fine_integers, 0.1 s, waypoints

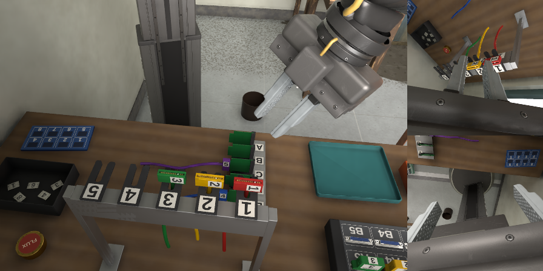R 300 -111 506, 0 0 -100, 0 -100 0, 110. L 618 62 371, -11 -42 -90, 87 40 -29, 24. Camera 882 -87 660, -65 14 -74, 21 98 0
29961,-11093,50614,-31412,13,15,11000,61762,6239,37132,15312,25160,-6436,2411

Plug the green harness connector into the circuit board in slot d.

29946,-10941,50655,-31409,15,6,11000,62665,932,35132,18483,20499,-7693,2411
